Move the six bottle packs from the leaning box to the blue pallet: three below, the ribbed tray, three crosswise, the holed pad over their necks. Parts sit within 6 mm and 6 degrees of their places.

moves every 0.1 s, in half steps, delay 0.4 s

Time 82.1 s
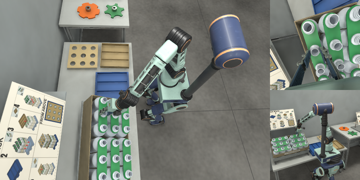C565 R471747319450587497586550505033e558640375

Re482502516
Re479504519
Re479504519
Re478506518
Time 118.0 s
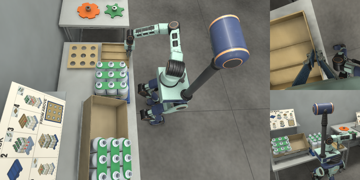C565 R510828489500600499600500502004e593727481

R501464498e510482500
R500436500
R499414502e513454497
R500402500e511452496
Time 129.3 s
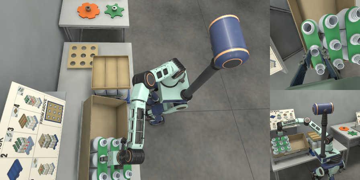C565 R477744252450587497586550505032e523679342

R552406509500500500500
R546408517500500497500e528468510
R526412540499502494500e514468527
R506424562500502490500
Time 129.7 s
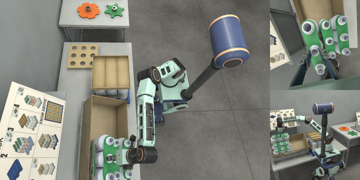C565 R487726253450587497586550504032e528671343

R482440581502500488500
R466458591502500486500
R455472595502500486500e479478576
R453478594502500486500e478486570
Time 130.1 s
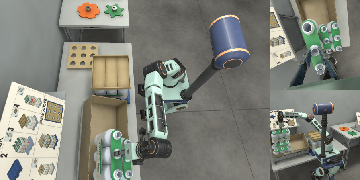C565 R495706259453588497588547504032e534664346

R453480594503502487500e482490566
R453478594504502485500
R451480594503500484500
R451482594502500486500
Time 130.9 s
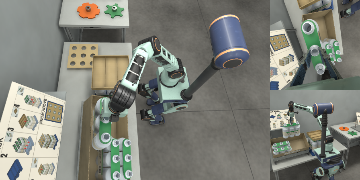C565 R477693300475597498597525505032e527655376

R468494601502500491500
R471494604502500491500
R476498605502502491500
R478502604502502494500
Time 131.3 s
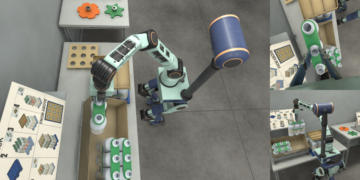C565 R467690322486599499599514505032e524656387

R481502604502500494500e519492547
R481502604502500494500e515496541
R481502604502500494500e507504542
R482504607502500494500e502508538
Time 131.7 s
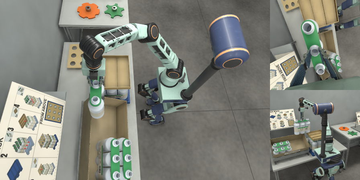C565 R461689345493600499600507505032e526655398

R482504607502500494500e510502529
R484504604501500496500e510502526
R488504599
R490508596501502498500
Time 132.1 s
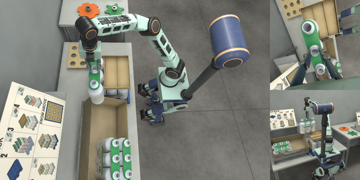C565 R457690368497600500600503505032e529655408

R496508574
R499506548501500498500
R499502523
hold
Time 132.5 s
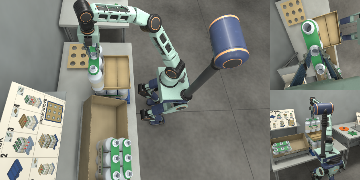C565 R454691391500600500600500505032e531656416

hold
R501498498
hold
hold
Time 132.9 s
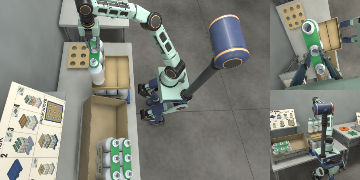C565 R453692400501600500600499505032e532656420

R501514498499500502500
R503530497499500504500
R501534498
R500532500
R500532500e500506518
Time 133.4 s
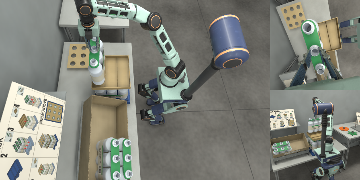C565 R453692400501600500600499505032e532656420

R500528500e502506517
R500516500
hold
hold
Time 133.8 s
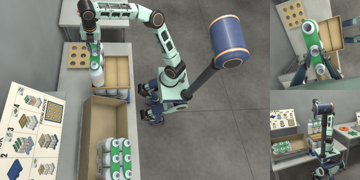C565 R453700399499600500600501505032e535655423

hold
R500498500500500500523
hold
R500500500
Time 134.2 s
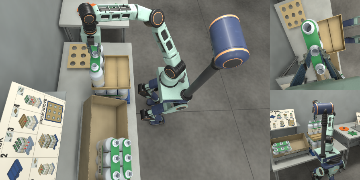C565 R453704400499600500600501505032e536656426

hold
hold
hold
hold
hold
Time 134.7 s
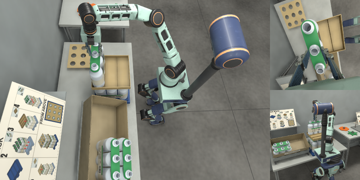C565 R453703400499600500600501505053e535656426

R500474500
R501450496
R506440471500498503500
R510442444501500506500
R515464416501500508500
R518492400500500510500e518480476
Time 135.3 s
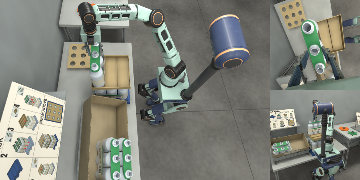C565 R453701400499600500600501505055e535656425

R520508394498500512500
R523512391498500512500
R527518398498500512500
R529528399498498512500
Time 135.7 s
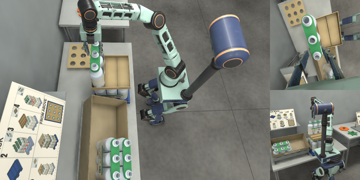C565 R455690388495600500600505505055e536652417

R535536404498498512500e522484482
R538542407497500510500
R537546414497500510500
R540550414498500512500
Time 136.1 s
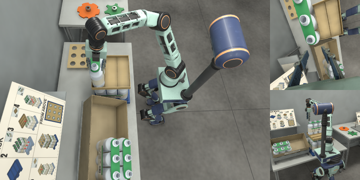C565 R461693365486599500599514505055e541648412

R542552412498500512500
R542552412497498510500
R540550414497498510500e501494467
R539552415498500512500e494498464
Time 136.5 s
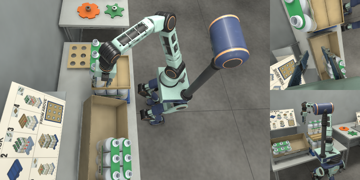C565 R469702345478598499597522505055e546644407

R542550415498500512500
R542550415498498512500
R540550414497498510500
R539550415497500510500
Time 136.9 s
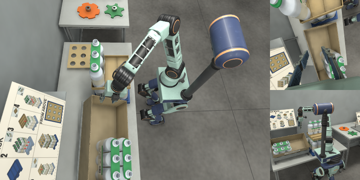C565 R478714325470595498595530505055e549642399

R540552414500500510500
R540550414500498510500e467526433
R537550408497498510500e465534427
R530546408498500509500
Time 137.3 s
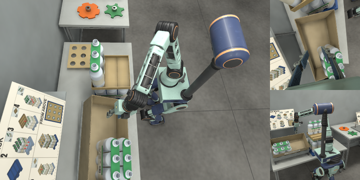C565 R487725306462592498592538505055e546642388

R521542403498500506500
R512540398498498506500
R502532400
R497526407
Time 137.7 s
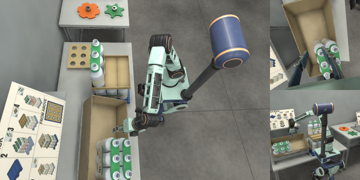C565 R496736287455589498589545505055e539648373

R493520427e490550440
R494512451e494536461
R495504475
hold
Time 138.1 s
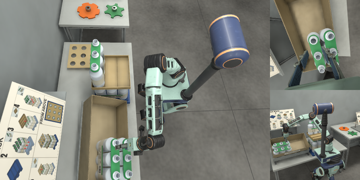C565 R499745265452587497587549505055e534660352

hold
hold
R493512499
R486524498
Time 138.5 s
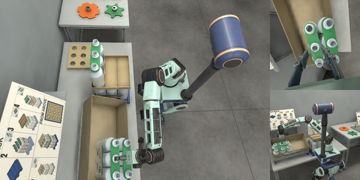C565 R499748253452587497587549505055e533668342

R482534500499502502500
R482532500
R484528500502500501500
R487522500
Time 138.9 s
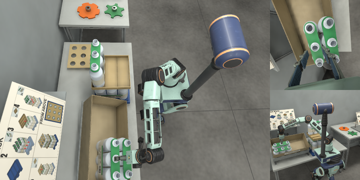C565 R498749253451587497587549505055e532669342

R494512498
R497502500499500502500
R500500500
hold
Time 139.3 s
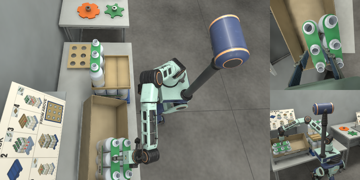C565 R494756253451587497587550505055e530672341

R500500500500500500460
R500500500500500500460
R502500501500500500460
R502500501500500500460
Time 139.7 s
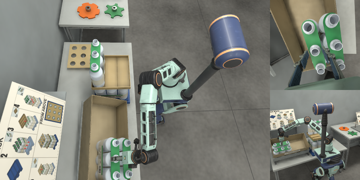C565 R493758253450587497586550505055e530672340

R500500500500500500468
hold
R502496501
R512478502
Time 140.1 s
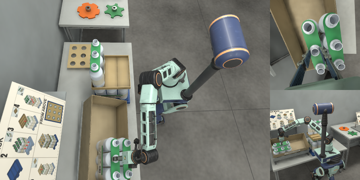C565 R493758253450587497586550505032e530672340

R526456500
R541432500e519472511
R550416502e525466513
R554408503e531464513
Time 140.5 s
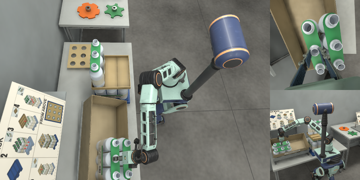C565 R493758253450586497586550505032e530672340

R554406503e534466512
R553406508
R548406517500500497500
R532410537501500493500
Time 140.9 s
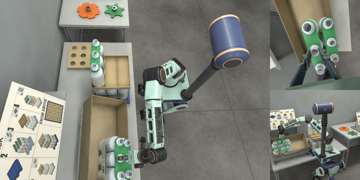C565 R501744254450586497586550505032e535666343

R514416558500500490500
R490430578500500490500e504458573
R476444589502502488500e500462581
R466456594503502484500e503468581
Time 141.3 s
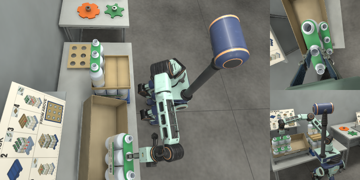C565 R512723256451587497587550505032e542658346

R463462594503500484500e509472580
R461464597503500487500e513474576
R462466596503502487500
R459466596502502486500
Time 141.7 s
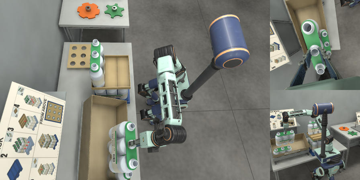C565 R512707271459591497591541505032e544649362

R459466596503502484500
R460468599504502485500e510494550
R462472599503500487500e509496549
R464478603502500488500e513496547
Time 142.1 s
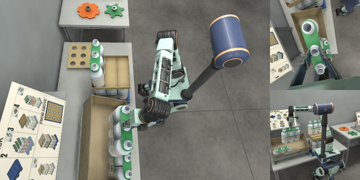C565 R504699292470595497595530505032e547643379

R467482603502502488500e513496544
R470488602503502490500
R472492606503500490500
R477496609502500491500
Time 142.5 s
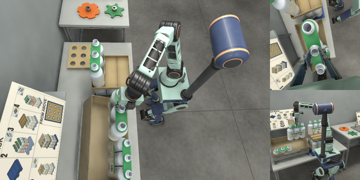C565 R496692313482598498598518505032e550641391

R479500607502500494500e517500545
R480502608502500494500e510504547
R480504606504502493500e506508546
R481504604502502494500
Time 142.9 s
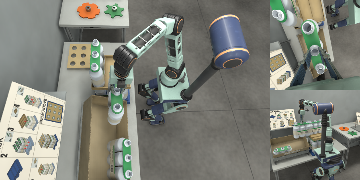C565 R489689336490600499599510505032e553640401

R482504607501500493500
R483504608501500493500
R482504607502500494500
R487506601
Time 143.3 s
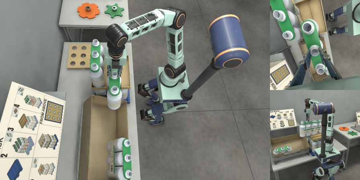C565 R485689360495600499600505505032e557641411

R490508596501500498500
R497506576
R498504550
R499502523e500506513
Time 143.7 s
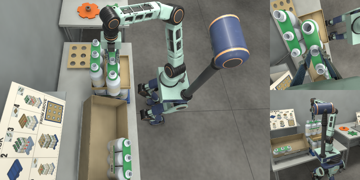C565 R481690383500600499600500505032e557643421

hold
hold
hold
hold
